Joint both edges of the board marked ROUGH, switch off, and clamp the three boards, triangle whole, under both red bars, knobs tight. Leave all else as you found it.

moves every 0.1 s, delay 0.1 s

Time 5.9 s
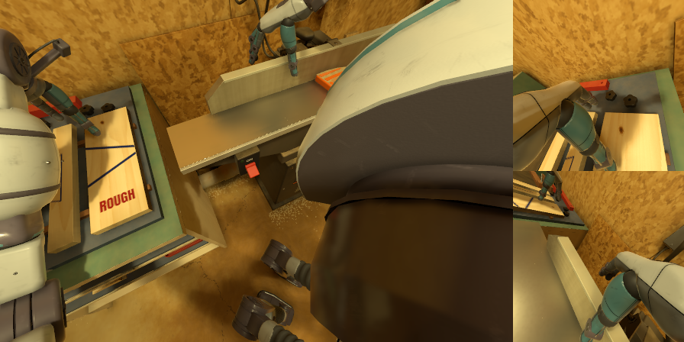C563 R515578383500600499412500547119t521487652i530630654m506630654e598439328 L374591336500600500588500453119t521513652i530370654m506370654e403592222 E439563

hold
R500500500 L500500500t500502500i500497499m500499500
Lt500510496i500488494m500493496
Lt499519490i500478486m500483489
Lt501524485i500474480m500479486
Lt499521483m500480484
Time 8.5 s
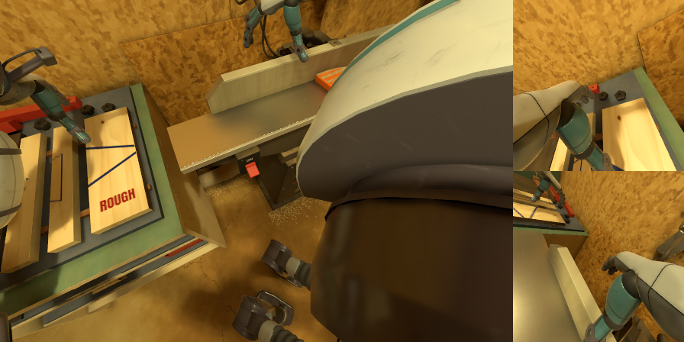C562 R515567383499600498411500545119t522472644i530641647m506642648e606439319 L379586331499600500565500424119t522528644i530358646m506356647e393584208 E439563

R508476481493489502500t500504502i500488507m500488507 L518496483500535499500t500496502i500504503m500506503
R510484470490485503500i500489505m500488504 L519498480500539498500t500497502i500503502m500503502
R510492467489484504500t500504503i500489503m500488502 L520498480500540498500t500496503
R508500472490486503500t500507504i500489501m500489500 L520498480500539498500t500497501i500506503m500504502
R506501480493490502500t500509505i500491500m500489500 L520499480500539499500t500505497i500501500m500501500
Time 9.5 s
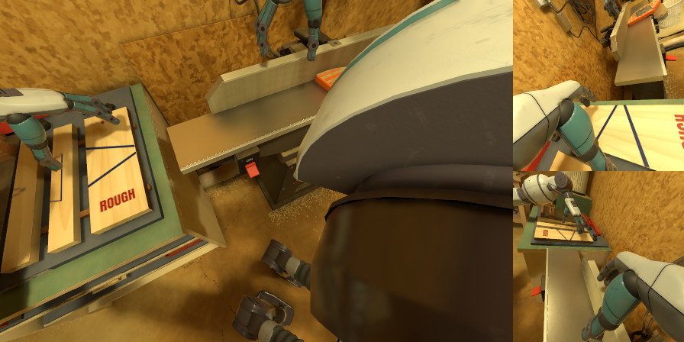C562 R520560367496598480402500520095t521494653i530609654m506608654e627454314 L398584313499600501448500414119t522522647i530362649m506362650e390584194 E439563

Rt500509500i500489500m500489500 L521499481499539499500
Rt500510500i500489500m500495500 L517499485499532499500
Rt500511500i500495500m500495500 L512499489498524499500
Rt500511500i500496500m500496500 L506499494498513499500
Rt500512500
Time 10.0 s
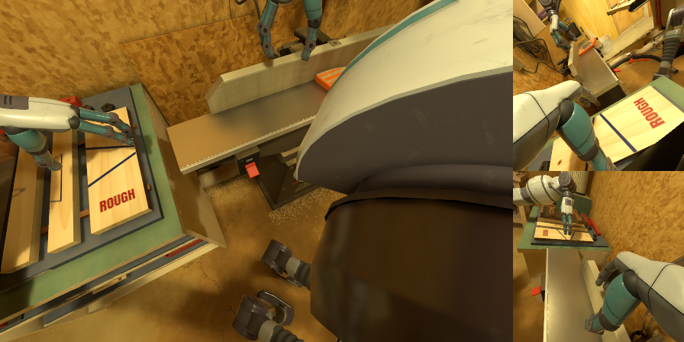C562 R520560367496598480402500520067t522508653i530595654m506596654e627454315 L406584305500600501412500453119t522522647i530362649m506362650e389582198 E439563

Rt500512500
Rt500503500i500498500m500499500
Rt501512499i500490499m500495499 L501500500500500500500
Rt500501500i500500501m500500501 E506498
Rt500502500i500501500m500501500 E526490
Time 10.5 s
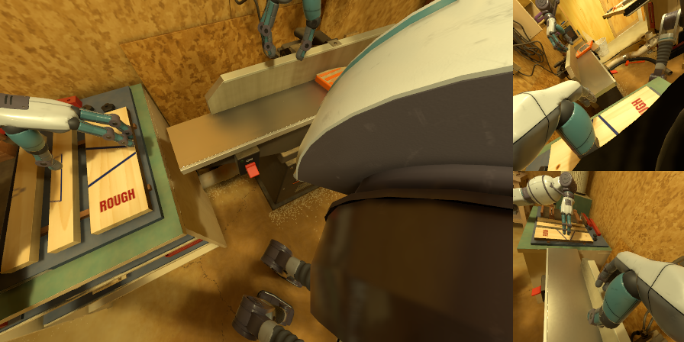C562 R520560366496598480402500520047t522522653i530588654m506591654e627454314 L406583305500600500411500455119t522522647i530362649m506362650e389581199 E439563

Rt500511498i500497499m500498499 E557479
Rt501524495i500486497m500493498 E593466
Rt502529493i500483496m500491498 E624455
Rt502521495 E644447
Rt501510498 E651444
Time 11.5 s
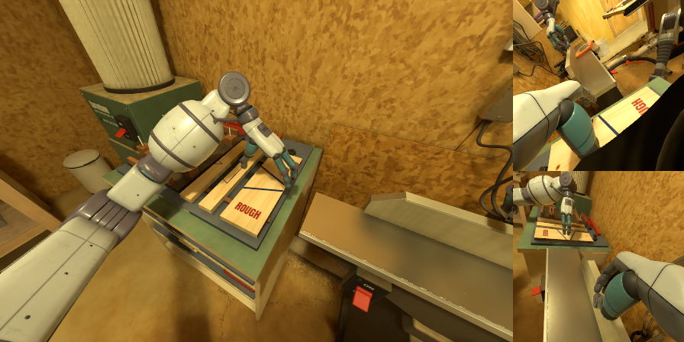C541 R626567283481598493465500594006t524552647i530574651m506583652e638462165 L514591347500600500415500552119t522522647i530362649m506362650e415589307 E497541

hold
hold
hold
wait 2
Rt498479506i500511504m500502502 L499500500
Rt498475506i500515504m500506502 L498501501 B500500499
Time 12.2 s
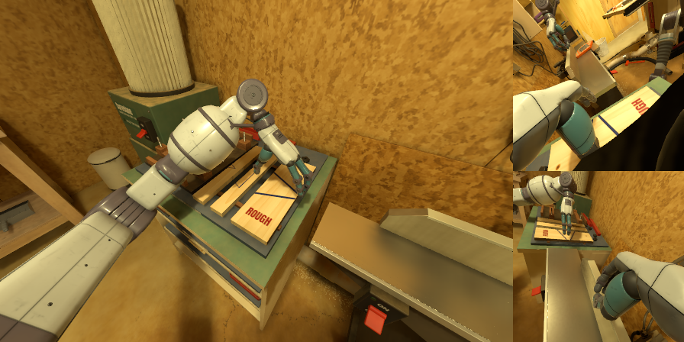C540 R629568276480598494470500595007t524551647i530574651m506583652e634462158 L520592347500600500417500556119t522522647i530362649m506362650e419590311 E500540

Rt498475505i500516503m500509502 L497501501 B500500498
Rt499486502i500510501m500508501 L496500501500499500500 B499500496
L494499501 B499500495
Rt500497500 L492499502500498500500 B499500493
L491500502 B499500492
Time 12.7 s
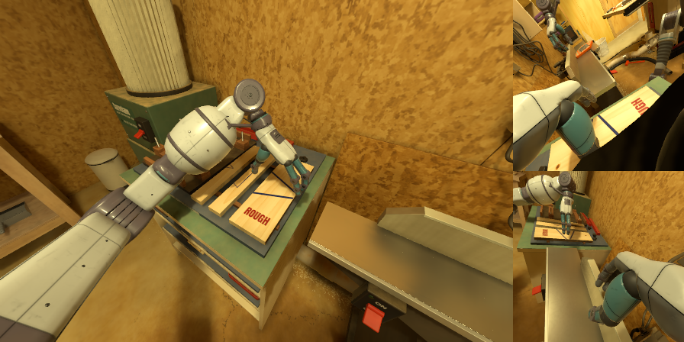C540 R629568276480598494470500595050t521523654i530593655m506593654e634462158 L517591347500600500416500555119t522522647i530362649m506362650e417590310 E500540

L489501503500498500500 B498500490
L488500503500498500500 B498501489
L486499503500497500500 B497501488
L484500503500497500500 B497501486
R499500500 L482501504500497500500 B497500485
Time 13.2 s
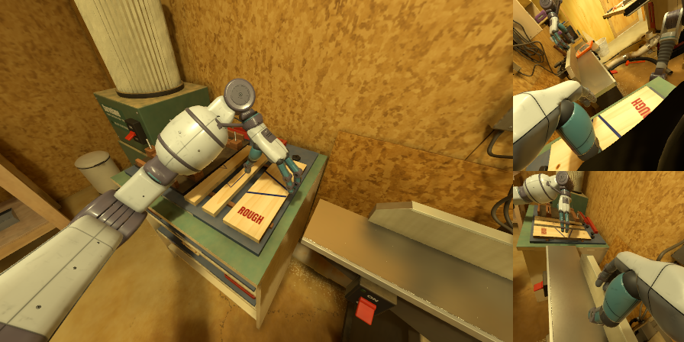C540 R629568276480598494470500595050t521523653i530593655m506593654e635462158 L512592348500600500414500552119t522522647i530362649m506362650e413590308 E500540

L482500504500497500500 B497500483
L481500504500497500500 B497500483
L479500503500496500500 B497501481
L477500503500496500500e481497493 B497501481
L476500504500496500500 B496501479
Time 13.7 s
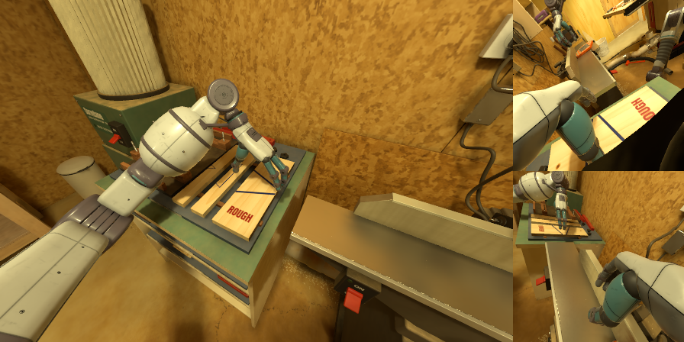C540 R629568276480598494470500595050t521523653i530593655m506593655e635462159 L502592350501600500411500547119t522522647i530362649m506362650e405591305 E500540

L475499504500496501500 B496500479
L475500503500496501500 B496500477
L474500502500495500500 B496501477
L472501502500495500500 B495501476
L471500502500495500500 B495501475
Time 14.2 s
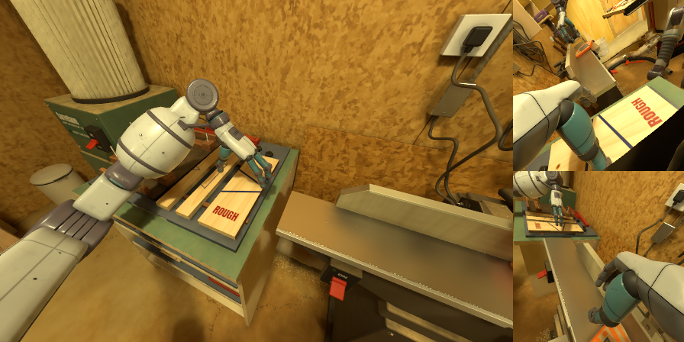C540 R629568276480598494470500595050t521523653i530593655m506593655e634462159 L489592352500600500408500540119t522522647i530362649m506362650e395590300 E500540

L470499501500495500500 B495501474
L471500501499495500500 B496501474
L470500501500495500500 B496501474
L470501500500495500500 B495501474
L469500499500495501500 B495501473
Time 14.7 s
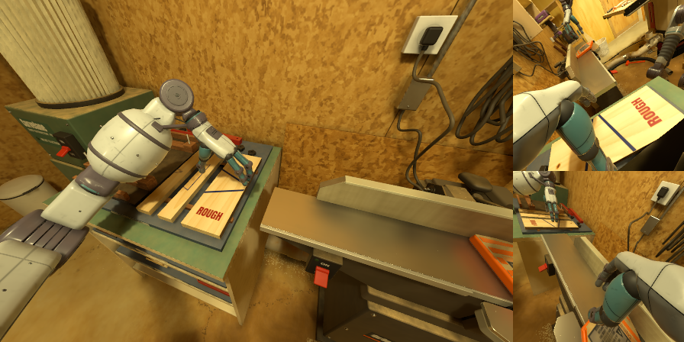C540 R629568276480598494470500595050t521523653i530593655m506593655e635462159 L474592352501600500405500531119t522522647i530362649m506362650e384590293 E500540

L469499498500494501500 B495500473
L469499498500494500500 B495500473
L470501498499495500500 B495501473
L469500497499495500500 B495501473
L469500497500495500500e477494481 B495501473
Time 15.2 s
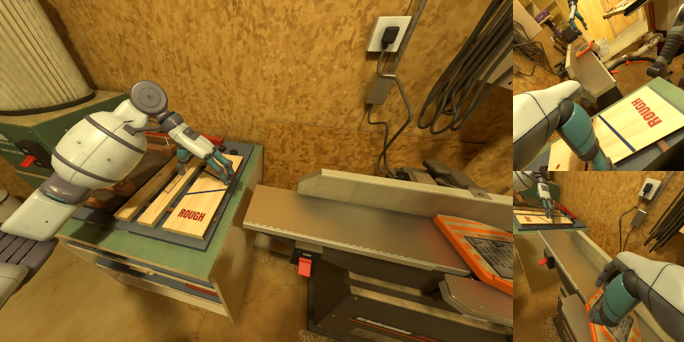C540 R629568276480598494470499595050t521523653i530593655m506593655e635462159 L459592351500600500403500523119t522522647i530362649m506362650e374589284 E500540

L469500496500495500500 B495501474
L471500495500495500500 B495501474
L471500495500495500500 B496501474
L471500495500495501500 B496501475
L472501494500495501500 B496501475
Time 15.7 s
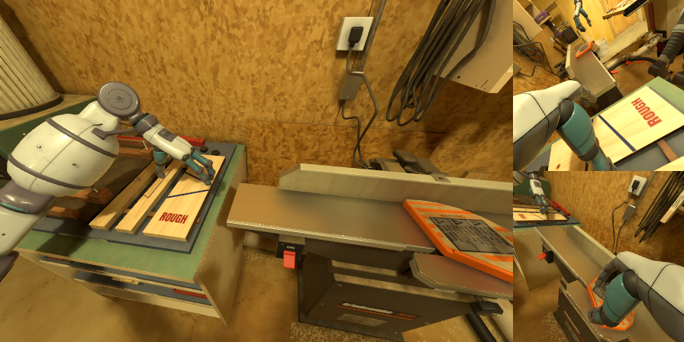C540 R629568276480598494470499595050t521523653i530593655m506593655e635462159 L444592349501600500401501514119t522522647i530362649m506362650e363587274 E500540

L474500494500495500500 B495500476
L475500493500495500500 B495500477
L476499493500495500500 B496501478
L476500494500496500500 B496501478
L476501494500496500500 B497501479
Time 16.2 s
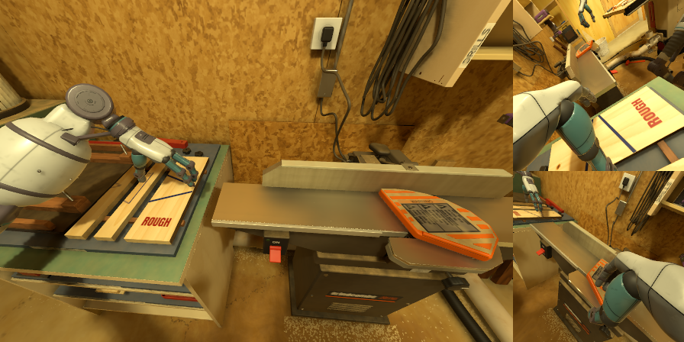C540 R629568276480598494470499595050t521523653i530593655m506593655e634462158 L430591345500600500400500504119t522522647i530362649m506362650e354584263 E500540

L478500494500496500500 B497500480
L480499493500496500500 B497501482
L482500494499497500500 B496500483
L483501494499497500500 B497501484
L484500494500497500500 B497500485
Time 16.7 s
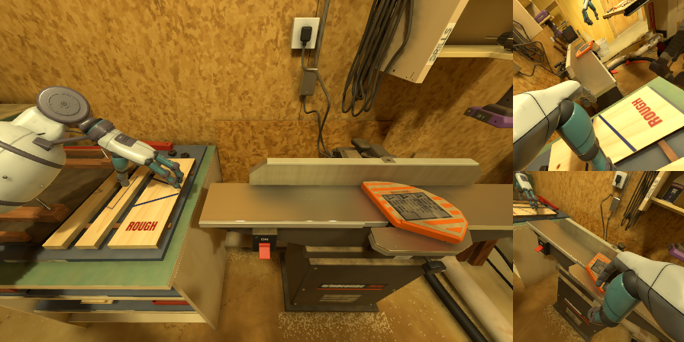C540 R629568276480598494470500595050t521523653i530593655m506593655e635462159 L421592342500600500400500499119t522522647i530362649m506362650e349581255 E500540

L485500495 B498501486
L487500495500498500500 B498500488
L489500495500498500500 B498500489
L490500496500498501500 B498500490
L491500497500498501500 B498500492
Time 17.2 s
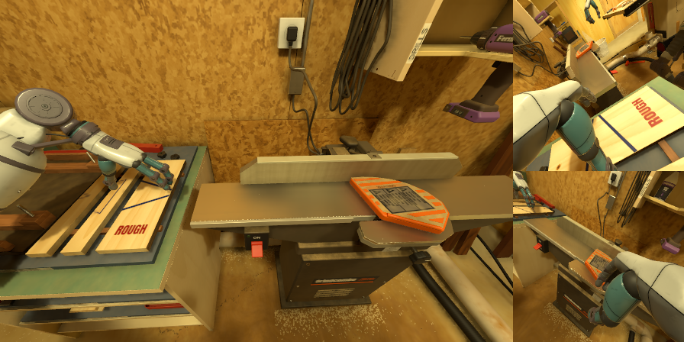C540 R629568276480598494470500595050t521523653i530593655m506593655e635462158 L414592340501600500400501495119t522522647i530362649m506362650e345578248 E500540

L493499498 B499500493
L495501498e496494494 B499500495
L497501499500499500500 B499501496
L498500499
hold
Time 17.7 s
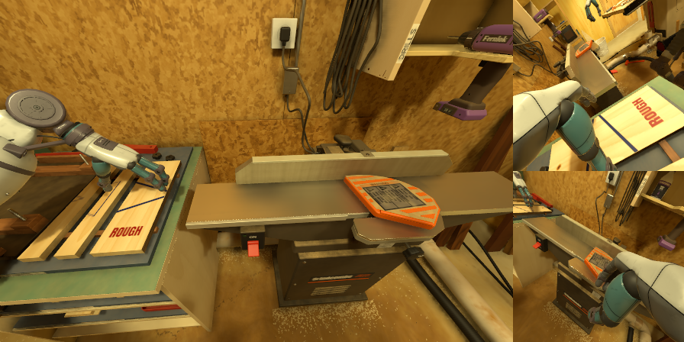C540 R629568276480598494470500595050t521523653i530593655m506593655e635462158 L411592339500600500400500492119t522522647i530362649m506362650e343576246 E500540

L499500499
hold
hold
hold
R491510497498493503500
R480523495496486506500
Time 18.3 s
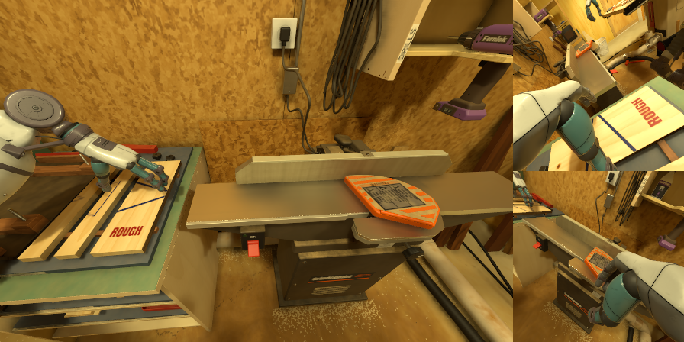C540 R629568276480598494470500595050t521523653i530593655m506593655e634462158 L411592338500600500400500492119t522522647i530362649m506362650e343576245 E500540

R467540492493476510500
R459550490492470513500e552544538
R453554488495466518500
R452552487500467522500
R452552489506470527500e549575544
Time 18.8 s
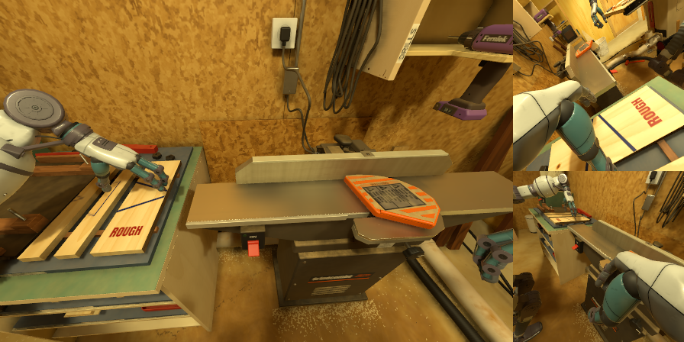C540 R612586271469592475435499576050t521522653i530593655m506593655e655480171 L411592338500600500400500492119t522522647i530362649m506362650e343576245 E500540

R451554492511474530500e542577548
R451556498518481531500e533577548
R452556503523489530500
R453553506526497526500
R454551509526504522500
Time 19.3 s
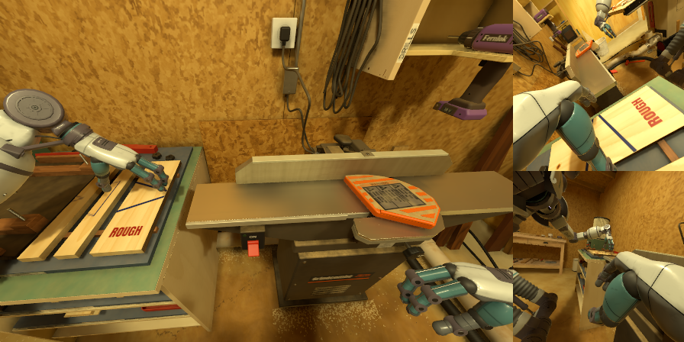C540 R586612268437575478424448539050t521522653i530593655m506593655e673517194 L411592338500600500400500492119t522522647i530362649m506362650e343576245 E500540

R455548510525509518500
R455544510524513514500
R453540510523516511500
R450536509522520508500
R447532508521522507500
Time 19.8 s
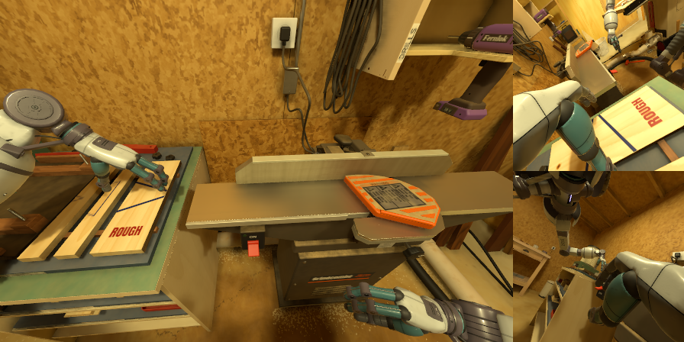C540 R560636275416551522452414517050t521522653i530593655m506593655e675552218 L411592338500600500400500492119t522522647i530362649m506362650e343576245 E500540

R443527507518525505500
R439522507516527505500e478573526
R438515507512529504500e472577518
R439509507507531503500e465580509
R442505507502532502500e458582499
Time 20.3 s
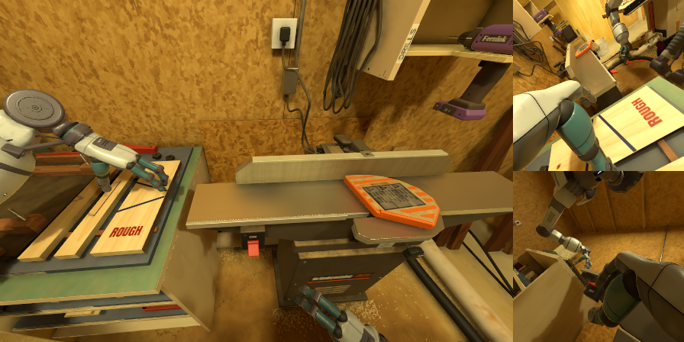C540 R534647281430532563466407510050t521522653i530593655m506593655e666581229 L411592338500600500400500492119t522522647i530362649m506362650e343576245 E500540

R447502507497532502500e453580492
R453502507491531502500e448577485
R457502507487530503500e442573481
R464503506485526504500e442563480
R472504505485522504500e448550481
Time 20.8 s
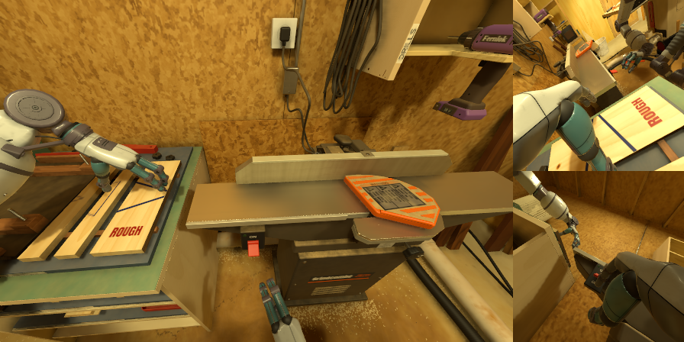C540 R510650285469538587480408533050t521522653i530593655m506593655e642620225 L411592338500600500400500492119t522522647i530362649m506362650e343576245 E500540

R485503503489514502500
hold
hold
hold
hold
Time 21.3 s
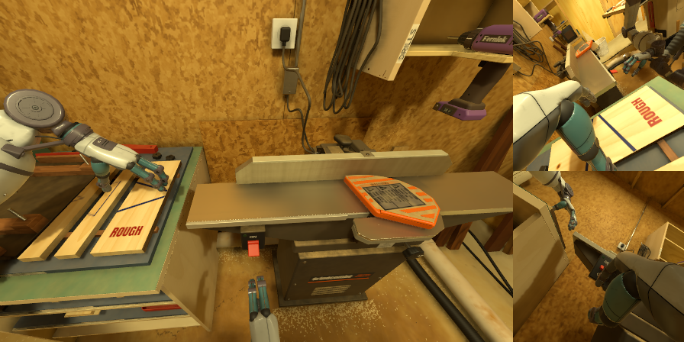C540 R503652286486551585491414550050t521522653i530593655m506593655e628634219 L411592338500600500400500492119t522522647i530362649m506362650e343576245 E500540

hold
hold
R500499501
hold
R500499501
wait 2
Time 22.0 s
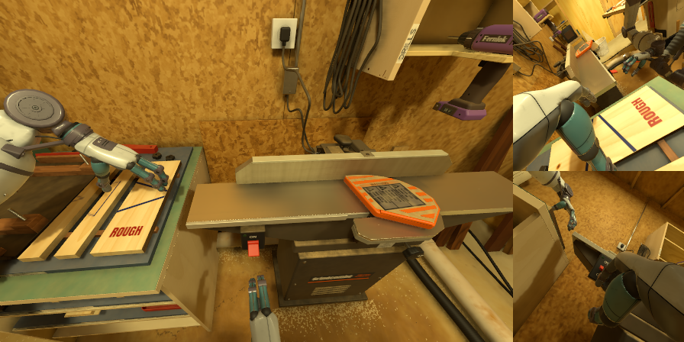C540 R503651286486550585492414550050t521522653i530593655m506593655e628633220 L411592338500600500400500492119t522522647i530362649m506362650e343576245 E500540

hold
R497501512 L500510500
R494503524 L500520500
R492503532 L500527500
R493502530e492503518 L500526501
R494498524e494502516 L501525500500499500500
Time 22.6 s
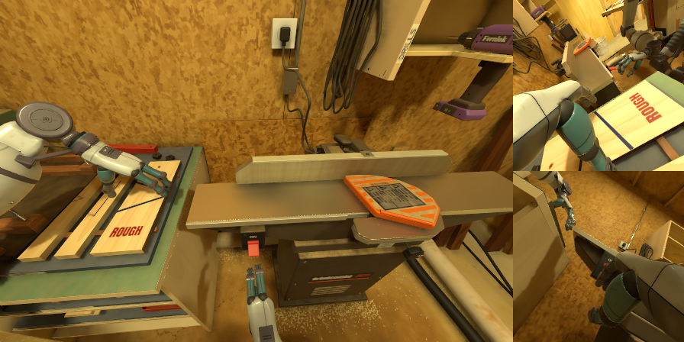C540 R500653297486550585492413549050t521522653i530593655m506593655e625635225 L411601338500600500400500492119t522522647i530362649m506362650e343578243 E500540

R496495516e496501511 L501523500
R498491508e499500505 L497516500
R500488502e501498503 L494509499
R500486501
R500485502 L499501500
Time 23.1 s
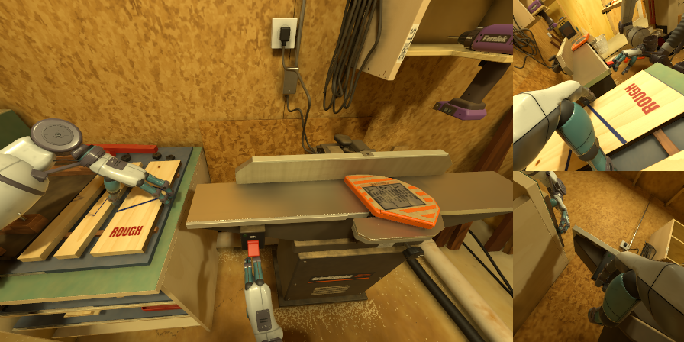C540 R499649301486550586492413549048t521522653i530593655m506589654e624635228 L410608338500600500400500491119t522522647i530362649m506362650e343580241 E500540

R500484503m500507501
R500486504499500500500m500507501
R500492501m500503500
Rm500501500
Li500501500
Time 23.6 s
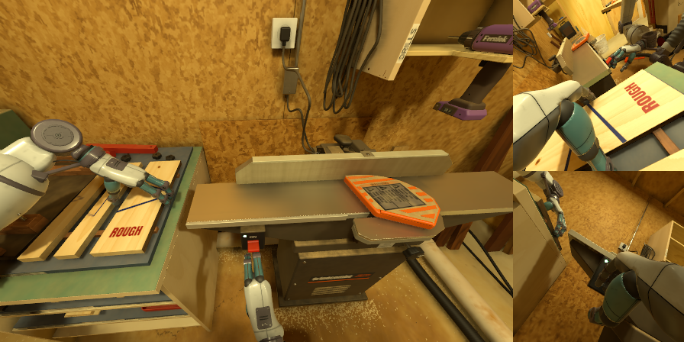C540 R499644301486550586492413549050t521522653i530593655m506592654e624635228 L410608338500600500400500491119t522522647i530362649m506362650e343580240 E500540

R501498501
Rm500503500
Lt500497502m500503502
Rm499504500 Lt500495503m500505503
Rm499505501 Lt500495503
